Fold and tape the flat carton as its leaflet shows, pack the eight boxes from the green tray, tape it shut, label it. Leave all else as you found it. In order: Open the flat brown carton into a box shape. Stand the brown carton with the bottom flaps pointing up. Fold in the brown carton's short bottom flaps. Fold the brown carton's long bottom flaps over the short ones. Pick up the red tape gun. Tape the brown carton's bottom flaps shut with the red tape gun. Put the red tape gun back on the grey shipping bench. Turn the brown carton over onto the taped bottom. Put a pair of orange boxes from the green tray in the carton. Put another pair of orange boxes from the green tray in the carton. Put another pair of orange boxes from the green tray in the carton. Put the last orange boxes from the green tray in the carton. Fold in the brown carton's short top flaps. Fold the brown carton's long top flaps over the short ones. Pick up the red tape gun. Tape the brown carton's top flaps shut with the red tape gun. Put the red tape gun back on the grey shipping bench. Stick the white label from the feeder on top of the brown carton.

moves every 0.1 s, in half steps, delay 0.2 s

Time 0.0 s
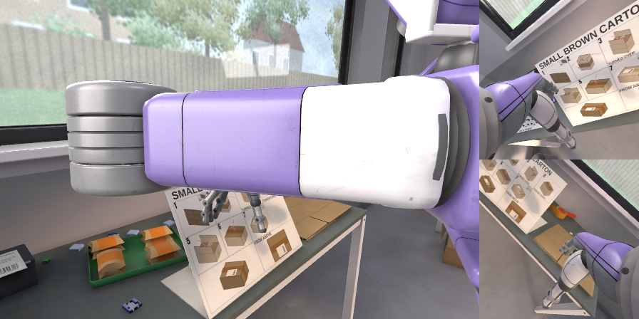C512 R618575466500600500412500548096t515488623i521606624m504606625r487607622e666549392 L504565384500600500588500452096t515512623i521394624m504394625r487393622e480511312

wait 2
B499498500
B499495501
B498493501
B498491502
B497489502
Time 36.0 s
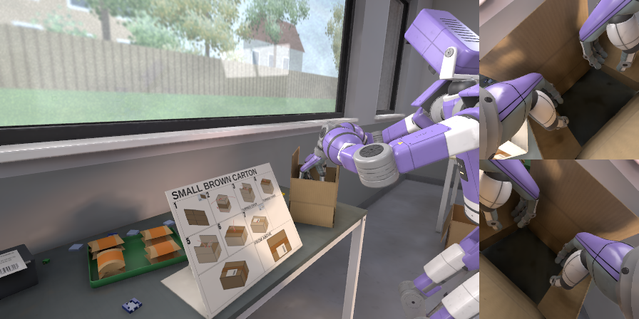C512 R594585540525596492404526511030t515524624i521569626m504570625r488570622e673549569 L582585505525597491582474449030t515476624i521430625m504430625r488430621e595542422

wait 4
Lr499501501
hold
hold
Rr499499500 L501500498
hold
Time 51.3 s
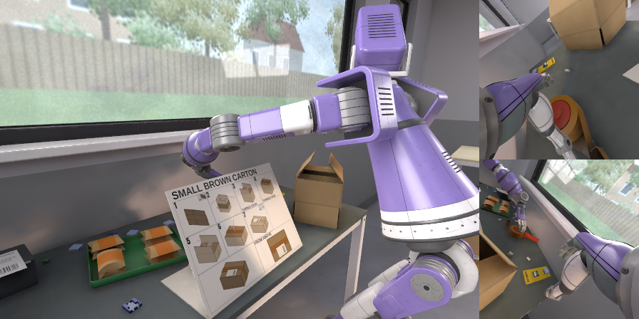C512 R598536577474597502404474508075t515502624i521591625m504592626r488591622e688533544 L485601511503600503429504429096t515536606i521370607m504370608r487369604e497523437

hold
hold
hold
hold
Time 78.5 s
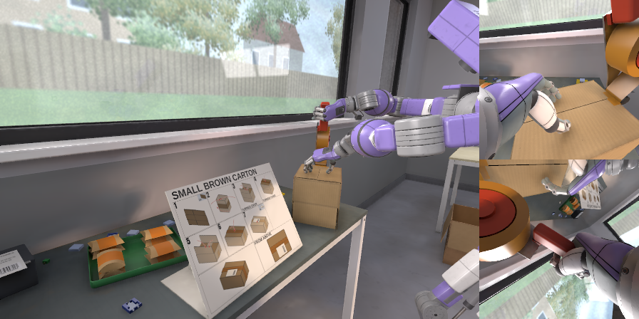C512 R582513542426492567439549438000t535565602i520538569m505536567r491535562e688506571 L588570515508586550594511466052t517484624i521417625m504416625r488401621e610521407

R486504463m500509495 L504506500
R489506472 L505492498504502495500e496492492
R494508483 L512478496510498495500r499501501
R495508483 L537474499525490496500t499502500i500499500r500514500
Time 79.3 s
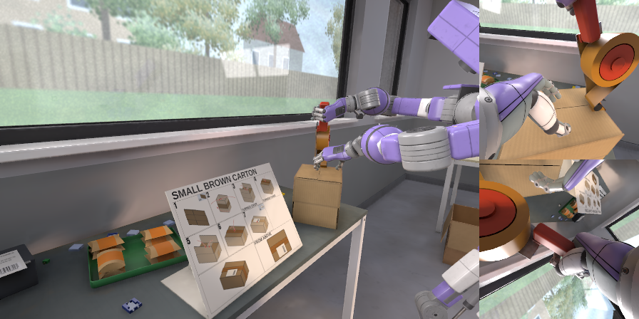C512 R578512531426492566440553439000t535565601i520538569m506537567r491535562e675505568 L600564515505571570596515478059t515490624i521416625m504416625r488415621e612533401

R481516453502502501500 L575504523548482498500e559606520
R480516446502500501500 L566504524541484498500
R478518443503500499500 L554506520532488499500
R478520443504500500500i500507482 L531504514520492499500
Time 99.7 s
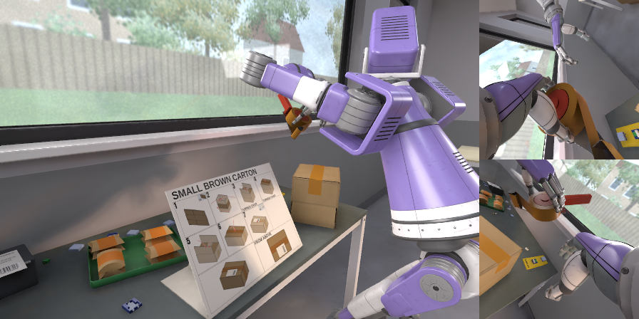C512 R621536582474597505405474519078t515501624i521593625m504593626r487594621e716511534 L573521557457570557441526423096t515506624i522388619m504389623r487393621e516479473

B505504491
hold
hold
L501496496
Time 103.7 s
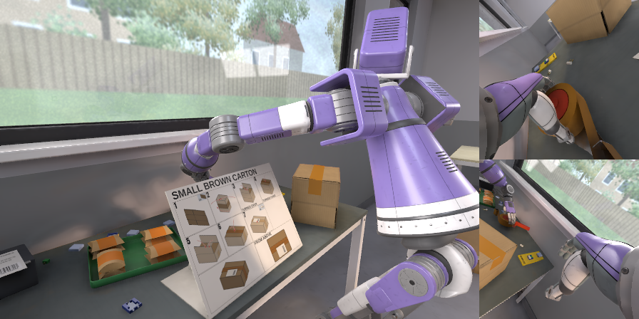C512 R623536583475597507406474524078t515501624i521593625m504593626r487594621e716511533 L482610515498599511429507430096t514506624i521388619m504390623r487393622e497527442

L500506500
hold
hold
L500504500t499475502i497510503m500516502r503506501
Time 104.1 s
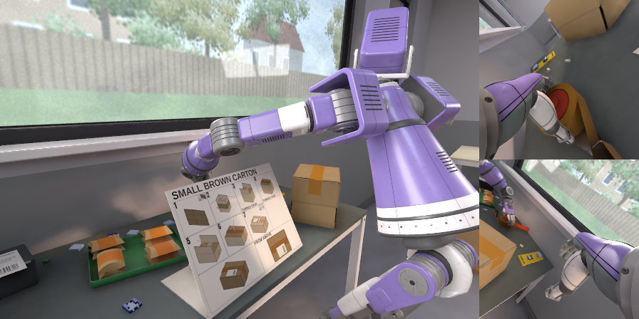C512 R623536583475597507406474524078t515501624i521593625m504593626r487594621e716511533 L481612515498599512429507430096t514506624i521388619m504390623r487393622e497528442

Lt500492501i499503501m500505501r501502501
Lt500501500i500499500m500499500r500499500
Lt500501500i500499499m500498499r501498499
L501502498t500501500i500498498m500498498r501498499
Lt500500501i500498498m500498498r501497498
Lt500504499i500493495m500495496r500495497
Lt501514494i500487492m500490493r500490493
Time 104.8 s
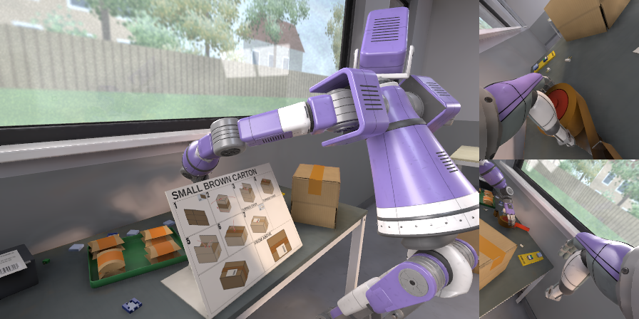C512 R623536583475597507406474524078t515501624i521593625m504593626r487594621e716511533 L481612515498599512429507430096t514510623i521386617m504387622r487391621e497528442

Lt503524485i500488492m500488491r500488491
Lt503518489m500492494r500489492
Lt500508494i500497497m500498498
Li500498499
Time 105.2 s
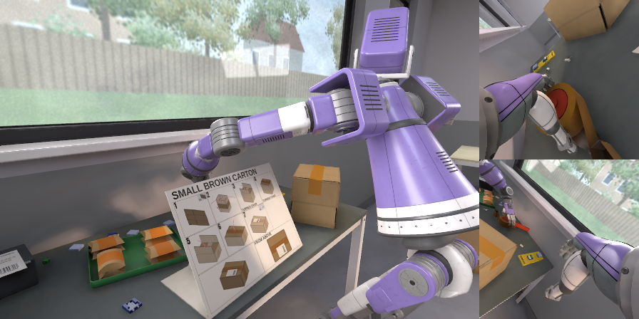C512 R623536583475597507406474524078t515501624i521593625m504593626r487594621e716511533 L481612515498599512429507430096t516527616i521373609m504376614r487379613e497528442

hold
Li500500501
L498500499i500502502
Li500504503
Li500504503
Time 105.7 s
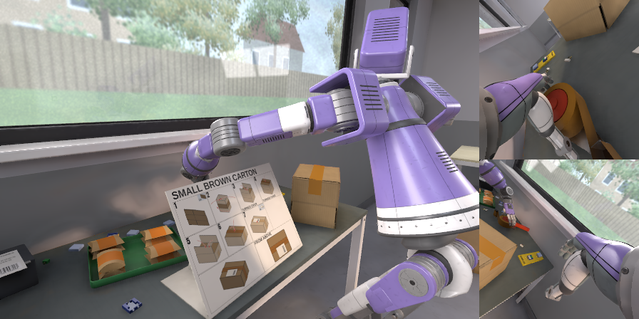C512 R623536583475597507406474524078t515501624i521593625m504593626r487594621e716511533 L481612515498599512429507430096t515531612i521371608m504376613r487375610e497528442

L499500497i500504503
L500498496
L506478489
L513456483
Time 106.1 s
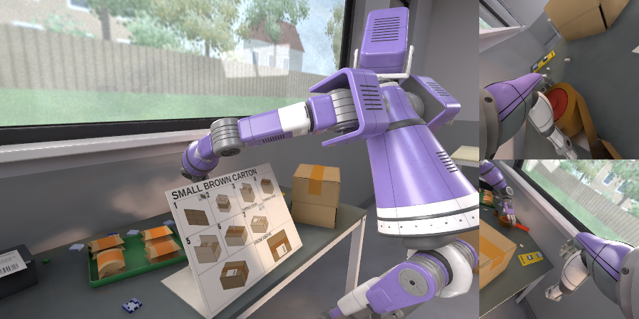C512 R623536583475597507406474524078t515501624i521593625m504593626r487594621e716511533 L481612514498599512429507430096t516531612i521376612m504376613r487375610e497528442

L515440482501498498500
L518432485501496498500
L521418495501492496500
L523406502502488494500
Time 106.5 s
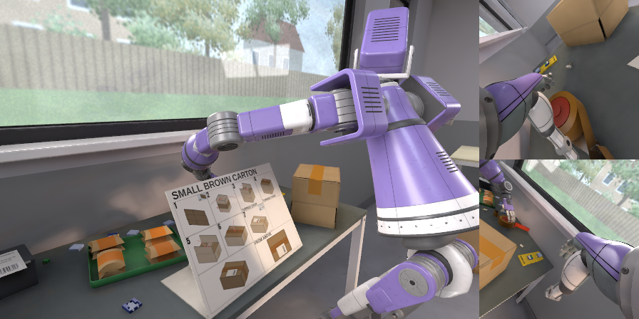C512 R623536583475597507406474524078t515501624i521593625m504593626r487594621e716511533 L484600511498599512430507429096t516531612i521376612m504376613r487375610e495521432

L523396506505484493500
L525400507505484493500
L525398507503484492500
L524398509502484494500e504468472
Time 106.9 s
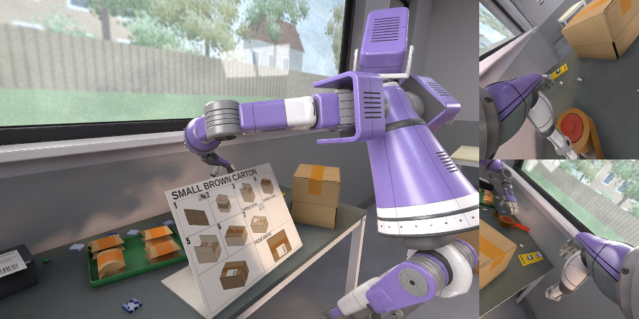C512 R623536583475597507406474524078t515501624i521593625m504593626r487594621e716511533 L489580512500599515438512422096t516531612i521376612m504376613r487375610e495514422

L529400509504484495500e504468472
L533408510505484493500
L540418513503484492500
L548420520505484493500
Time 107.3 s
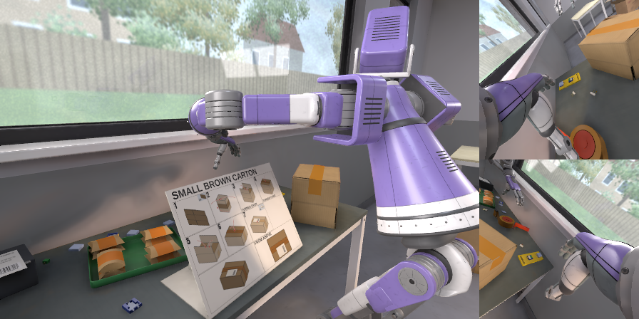C512 R623536583475597506406474524078t515501624i521593625m504593626r487594621e716511533 L495560514502599517449516416096t516531612i521376612m504376613r487375610e496508416

L557432523504484495500
L567438527505484493500
L576446530505484493500
L583452535503484492500
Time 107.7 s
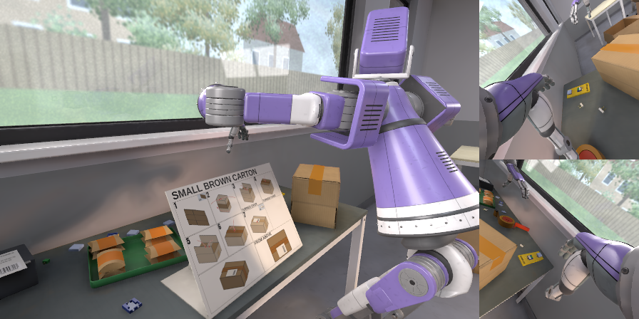C512 R623536583475597507406474524078t515501624i521593625m504593626r487594621e716511533 L507544519504598520459520411096t516531612i521376612m504376613r487375610e496505415

L589454537503484492500e492472533
L585458536505484493500e494470538
L576462530504486495500
L557474523504488495500
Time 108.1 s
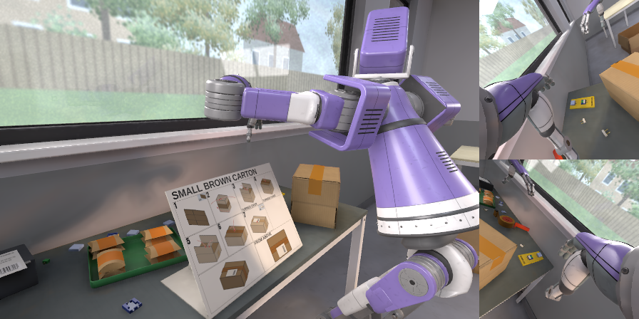C512 R623536583475597507406474524078t515501624i521593625m504593626r487594621e716511533 L525534526505597524471524407096t515531612i521376612m504376613r487375610e495500421

L531484514
L511494504
hold
hold
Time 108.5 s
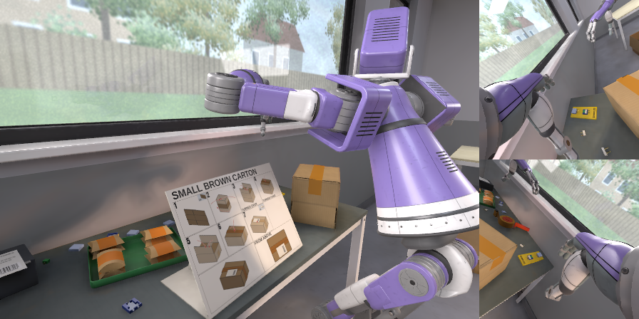C512 R623536583475597507406474524078t515501624i521593625m504593626r487594621e716511533 L533531529506597525476526406096t516531612i521376612m504376613r487375610e495498426

B499500501
B496497507
B491492517
B484487530
B478481542
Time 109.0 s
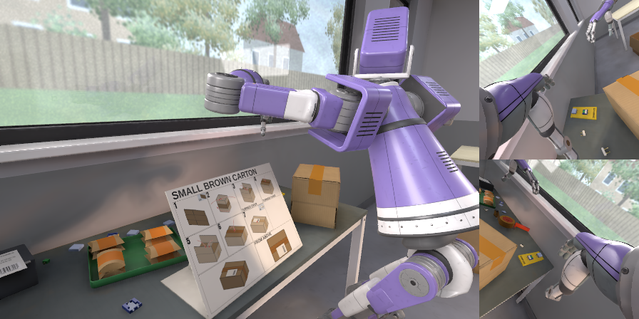C512 R622536583475597506406474523078t515501624i521593625m504593626r487594621e716511534 L532531528506596526478526406096t515531612i521376612m504376613r487375610e497498422

B472476554
L503500499 B468472563
B464468571
B462466574
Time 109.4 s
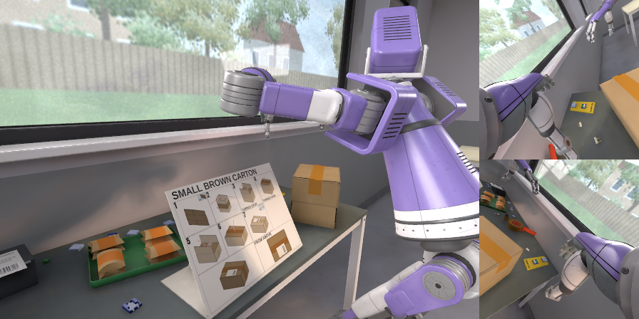C512 R616536578474597503404474510078t515501624i521593625m504593626r487594621e715511543 L535531511503596526490526404096t515531612i521376612m504376613r487375610e516498400

B461465578
B460464580
B462465576
B463467573
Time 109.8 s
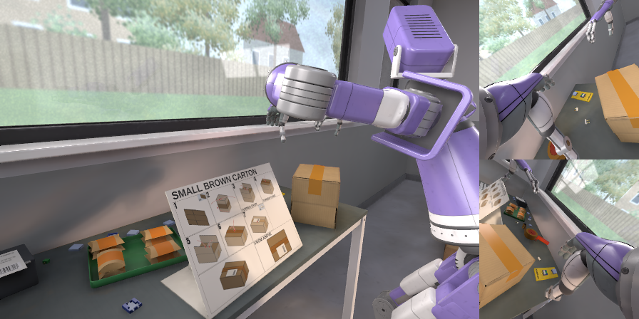C512 R608536568474597497404474488078t515501624i521593625m504593626r487594621e712511556 L544531485497596526512526404096t515531612i521376612m504376613r487375610e550498372

B466470568
B470474559
B474477551
B479483540
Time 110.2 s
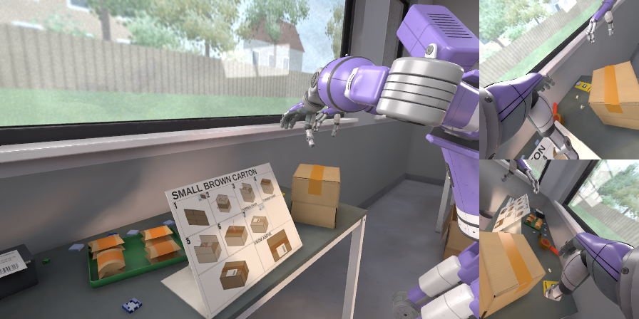C512 R603536557475597492409474469078t515501624i521593625m504593626r487594621e707511566 L557531463491596525531526409096t516531612i521376612m504376613r487375610e585498354

B486489526
B493494513
hold
hold
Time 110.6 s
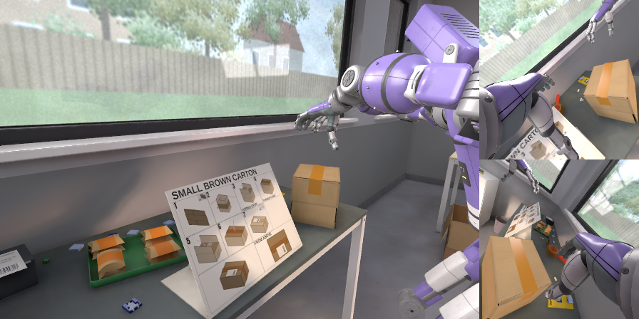C512 R601536552476596489412474459078t515501624i521593625m504593626r487594621e705511571 L565530453488596524541526413096t516531612i521376612m504376613r487375610e601498348

hold
hold
hold
hold
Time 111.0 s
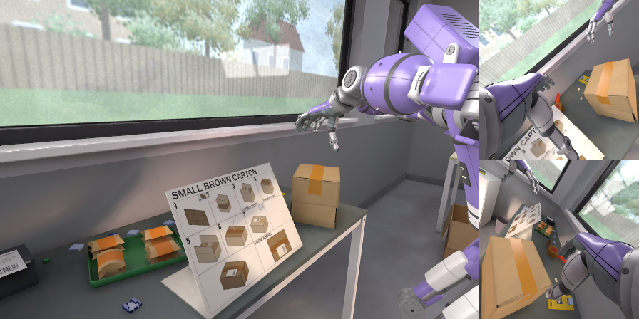C512 R601536552476597489412474459078t515501624i521593625m504593626r487594621e704511571 L565531453489596524541526413096t516531612i521376612m504376613r487375610e601498348

hold
R500498500 L500498500
Re497506501 Le500504500
R500498500e497516501 L500498500e497514501
Re495526502 Le496522500
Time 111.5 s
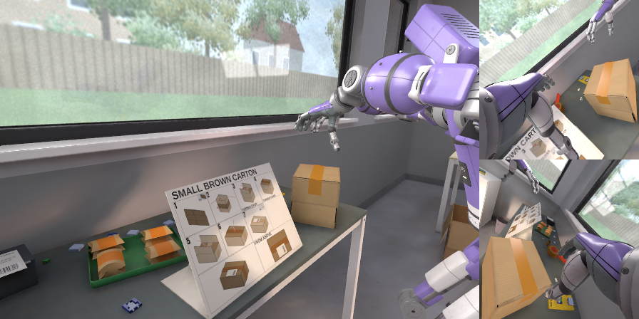C512 R601535552476597489412474459078t515501624i521593625m504593626r487594621e704511571 L565530453489596524541526413096t516531612i521376612m504376613r487375610e601498349

Re492528504 Le495524502
R500500500e490530503 L500500500e495524502
R500500500e493524502 L500500500e497518503
L500500500e497510503
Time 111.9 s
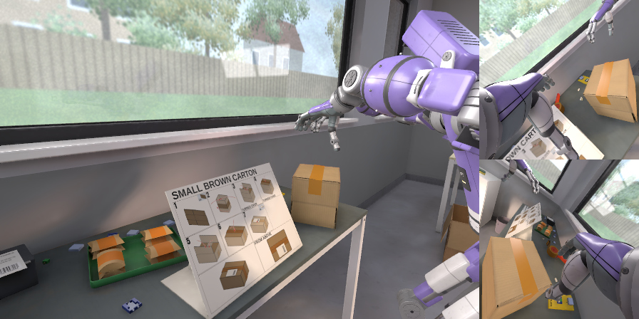C512 R601536552476597489412474459078t515501624i521593625m504593626r487594621e703517571 L565531453489597524541526413096t516531612i521376612m504376613r487375610e600503349

Le501502498
hold
hold
hold
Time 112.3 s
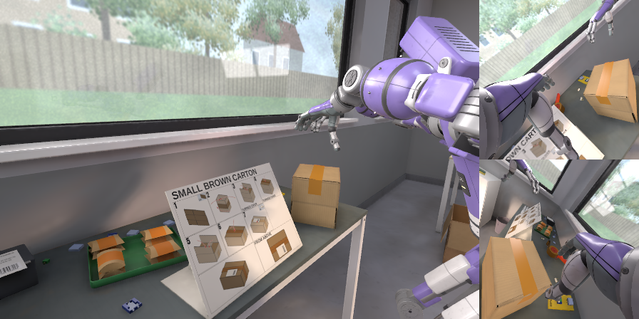C512 R601536552476596489412474459078t515501624i521593625m504593626r487594621e702519571 L565531453489596524541526413096t516531612i521376612m504376613r487375610e600504349

hold
R499500497
R498500495500498500500e489516500
R498498495e485530501
Re483536500
R499500502e485536499
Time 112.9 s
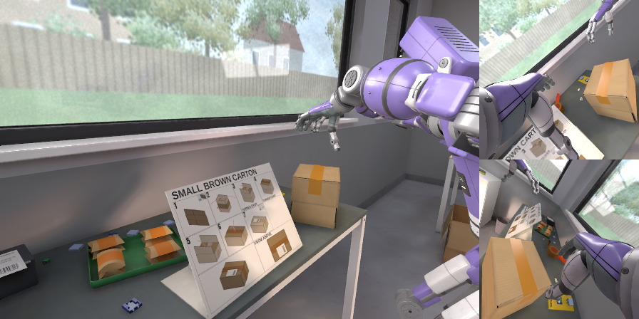C512 R601535551476597489413474459078t515501624i521593625m504593626r487594621e701522572 L565531453489596524541526413096t516531612i521376612m504376613r487375610e600504349

R502502505500502500500e488534498
Re494520498
hold
hold
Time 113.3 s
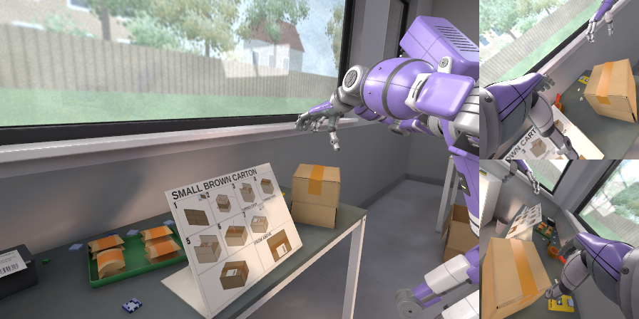C512 R601536552476596489412474459078t515501624i521593625m504593626r487594621e699528571 L565531453489597524541526413096t516531612i521376612m504376613r487375610e600504349

R500500500
hold
R501504503497500501500t500505500i500496500m500497500r500496500 L501504503501498498500t500497502i500503503m500503503r500504503
R503514510485502507500t500507500i500495500m500491500r500494500 L507516511503492491500t500492505i500509507m500509507r500509507
R505528517470504512500i500495500m500494500e530536488 L513532522507486481500t500488507i500512509m500512509r500512509
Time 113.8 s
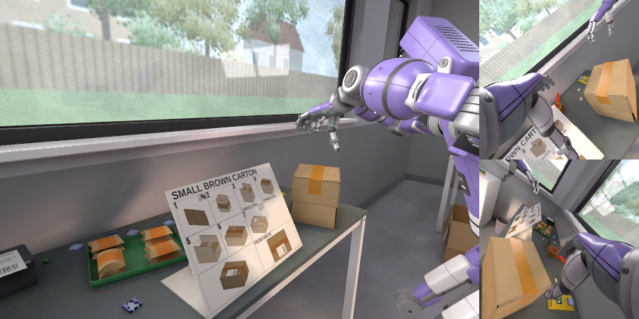C512 R601536552476596489413474459078t515501624i521593625m504593626r487594621e699528571 L565531453489596524541526413096t516531612i521376612m504376613r487375610e600504349

R505542525454506519500t500506500i500495500m500495500r500495500e520592473 L520546531510480472500i500514509m500513508r500513508
R507552533444508524500i500495500m500497500r500495500 L524556539513476466500i500514507m500513505r500514506
R508558537440508525500t500506500i500497500 L525560541511472464500t500497502i500516504m500513503r500514503
R506560534440508523500t500515499i500492500m500495499 L525562541512472462500t500495502i500513502m500511501r500511501
